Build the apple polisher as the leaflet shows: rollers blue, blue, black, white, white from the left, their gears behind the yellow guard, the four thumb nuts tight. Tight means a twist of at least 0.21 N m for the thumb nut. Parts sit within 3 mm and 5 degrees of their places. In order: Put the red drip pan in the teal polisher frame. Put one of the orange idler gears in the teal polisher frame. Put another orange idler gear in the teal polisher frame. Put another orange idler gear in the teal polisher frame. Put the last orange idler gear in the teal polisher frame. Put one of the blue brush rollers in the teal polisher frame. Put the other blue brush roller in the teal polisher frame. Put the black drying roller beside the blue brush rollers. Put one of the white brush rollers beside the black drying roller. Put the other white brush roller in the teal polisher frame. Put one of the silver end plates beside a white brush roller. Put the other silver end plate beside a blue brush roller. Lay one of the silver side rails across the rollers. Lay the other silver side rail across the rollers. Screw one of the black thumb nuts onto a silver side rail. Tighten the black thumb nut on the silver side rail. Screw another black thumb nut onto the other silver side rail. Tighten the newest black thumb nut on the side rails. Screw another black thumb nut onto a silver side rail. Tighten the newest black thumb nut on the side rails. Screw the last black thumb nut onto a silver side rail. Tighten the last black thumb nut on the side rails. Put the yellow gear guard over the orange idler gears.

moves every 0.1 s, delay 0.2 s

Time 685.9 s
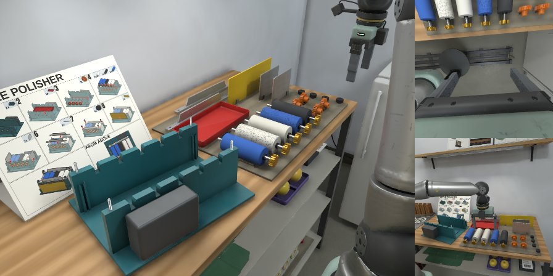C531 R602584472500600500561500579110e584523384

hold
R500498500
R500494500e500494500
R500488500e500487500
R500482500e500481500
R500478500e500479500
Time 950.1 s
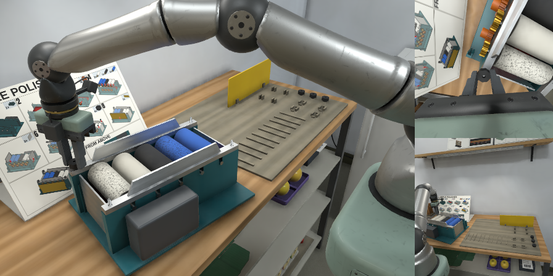C531 R429612407500600500585500448026e517532397

R500500500500514500500
hold
hold
hold
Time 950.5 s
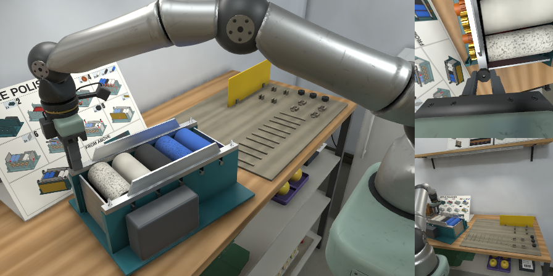C531 R429612407500600500559500419026e516532395

hold
R500500500500501500515
R500500500500501500511
hold
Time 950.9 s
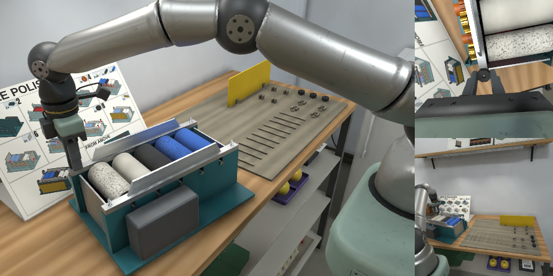C531 R429612407500600500559500419026e516532395

hold
hold
hold
R500498500
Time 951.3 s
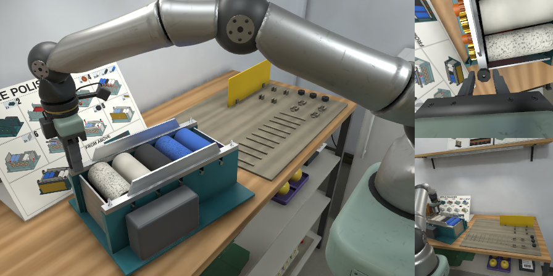C531 R429612407500600500558500419037e516532395

R500487500
R502476502500499500500
R515473512500497500500
R528476523500495500500
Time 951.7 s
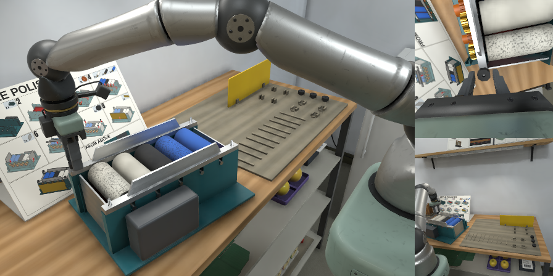C531 R429608408500600500558500419037e517530395

R538482530500492500500
R541490533500491499500e530464520
R543496535500490499500
R543499536500489500500
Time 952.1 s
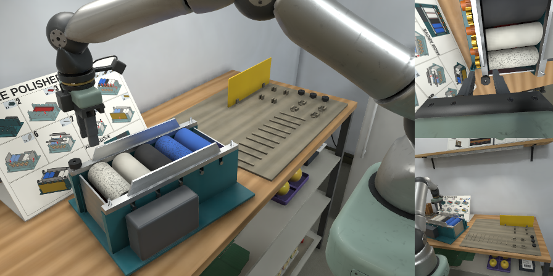C531 R442599418499600500566500425037e529513402

R544500535500488500500
R544501535500487499500
R544503535500486499500
R543504535500485500508
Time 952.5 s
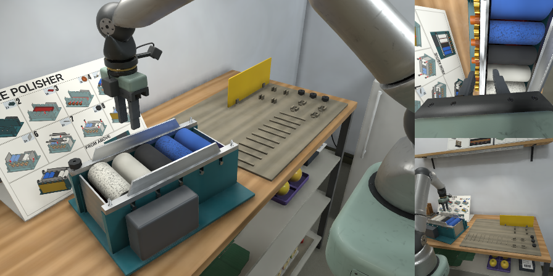C531 R461599434500600500578500437037e541502409

R543504536500484500500
R543504535500484499500
R543505535500484499500
R544505535500483500500
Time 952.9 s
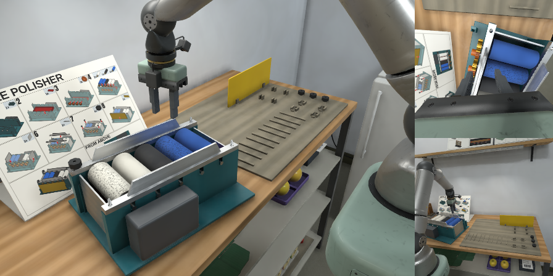C531 R480600449500600500590500457045e552496416

R544505535500482500500
R543505535500482500500
R543506535500482499500e524498519
R544505535500482499500
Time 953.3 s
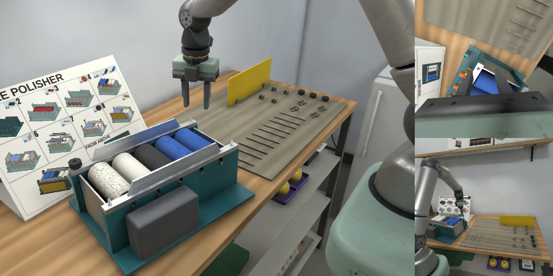C531 R499602465499600500598501482045e563494423

R543505535500481500500
R543505535500481500500
R544506536500481500500
R543506535500481500500
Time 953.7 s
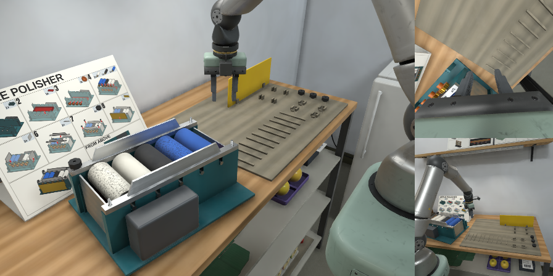C531 R518605481500600500599500511045e573494431

R543505535500481499500
R544505535500482499500
R543505535500482500500
R543506535500482500500
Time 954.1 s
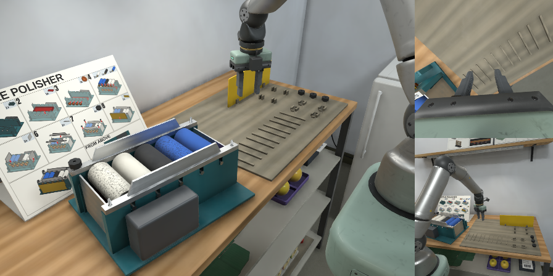C531 R537607496500600500592500539045e583496439

R543506535501482500500e527511519
R544506535501482500500
R544505535500483500500
R543506535500484500500
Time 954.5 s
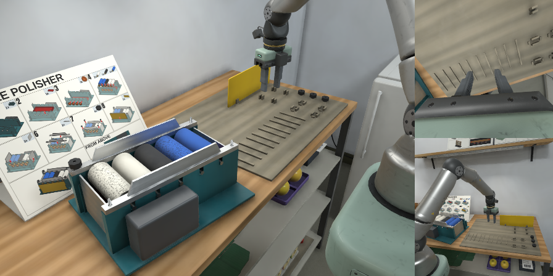C531 R556610512500600500578500562045e594501447

R543507535500484500500
R543507535500485500500
R543508535501486500500
R543509534501486500500
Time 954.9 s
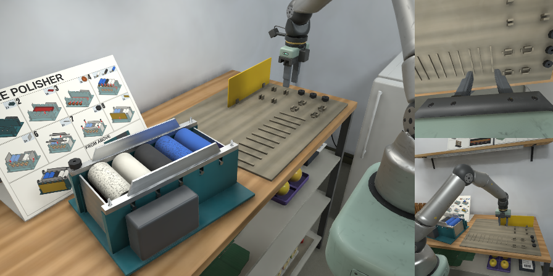C531 R575612527500600499560501580045e604509456

R543510534500487499500
R542511535500488499500
R542513534501489500500
R542516533501490500500
